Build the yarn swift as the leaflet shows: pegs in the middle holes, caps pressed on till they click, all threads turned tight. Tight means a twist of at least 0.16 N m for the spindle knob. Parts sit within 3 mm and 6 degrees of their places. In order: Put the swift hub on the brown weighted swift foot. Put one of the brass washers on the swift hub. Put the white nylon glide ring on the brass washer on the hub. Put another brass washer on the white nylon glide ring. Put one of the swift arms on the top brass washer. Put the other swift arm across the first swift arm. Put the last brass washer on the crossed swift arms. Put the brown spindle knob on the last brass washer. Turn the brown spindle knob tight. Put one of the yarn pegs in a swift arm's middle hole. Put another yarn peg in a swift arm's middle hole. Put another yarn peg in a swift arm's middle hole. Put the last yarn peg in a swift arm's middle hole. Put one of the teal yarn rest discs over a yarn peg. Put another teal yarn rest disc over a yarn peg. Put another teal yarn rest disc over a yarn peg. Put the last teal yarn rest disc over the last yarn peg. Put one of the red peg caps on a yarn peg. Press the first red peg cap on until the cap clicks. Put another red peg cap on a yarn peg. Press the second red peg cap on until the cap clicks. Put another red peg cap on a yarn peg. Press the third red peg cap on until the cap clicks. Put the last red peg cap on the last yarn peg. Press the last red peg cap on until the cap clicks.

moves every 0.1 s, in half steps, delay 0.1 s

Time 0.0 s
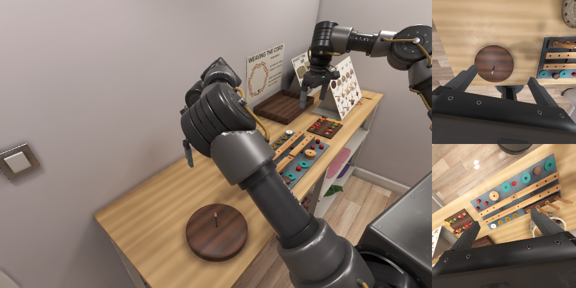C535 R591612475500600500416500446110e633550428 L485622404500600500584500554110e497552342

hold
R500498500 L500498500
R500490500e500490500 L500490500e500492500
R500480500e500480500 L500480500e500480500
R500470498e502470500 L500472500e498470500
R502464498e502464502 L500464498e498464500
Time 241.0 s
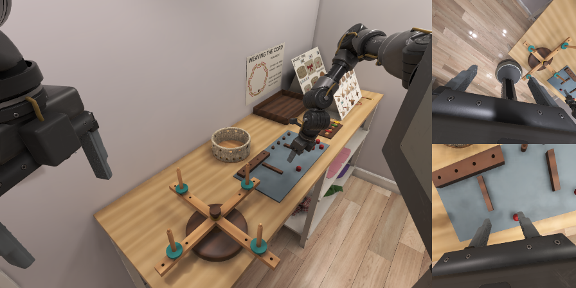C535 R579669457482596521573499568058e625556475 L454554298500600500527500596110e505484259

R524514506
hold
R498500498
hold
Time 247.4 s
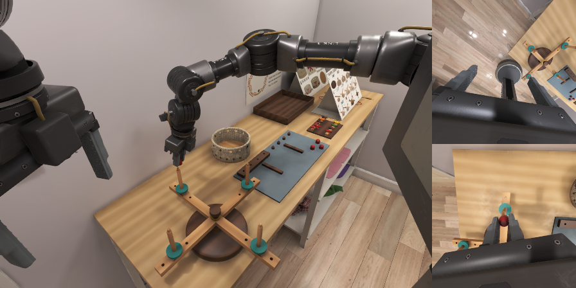C535 R459631411477597512546500589021e528547424 L454554298500600500527500596110e504483258

R492516503
R498514500
R500512500
R500512500
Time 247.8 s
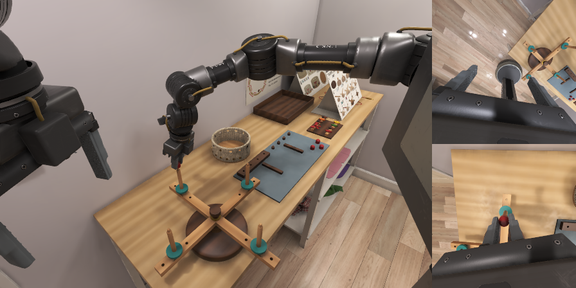C535 R457635411477597512546500589021e527549423 L454554298500600500527500596110e504483258

R500510500
R500510498
R500512498
R500512500
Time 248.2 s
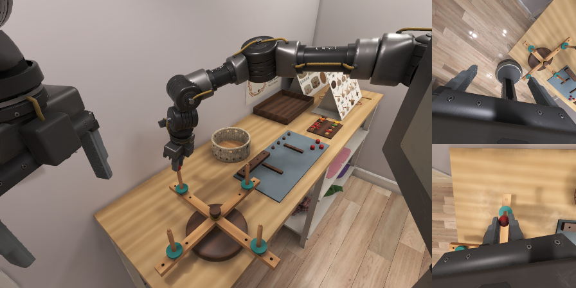C535 R457637411477597512546500589021e527551423 L454554298500600500527500596110e504483258

hold
hold
hold
R502500500500500500513
hold
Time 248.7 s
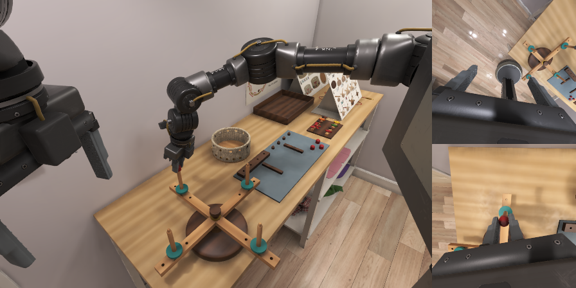C535 R457638411477597512546500589021e527551423 L454554298500600500527500596110e504483258

hold
hold
hold
hold
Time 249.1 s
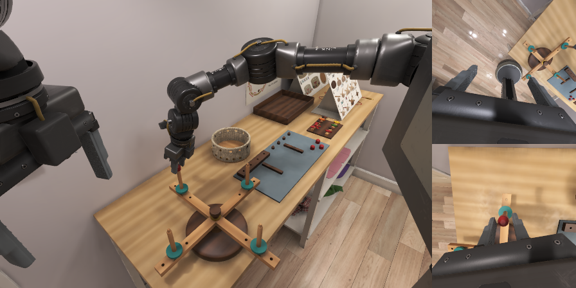C535 R458638411477597512546500589034e527551423 L454554298500600500527500596110e504483258

R498492500
R494478502
R492466503
R492466503
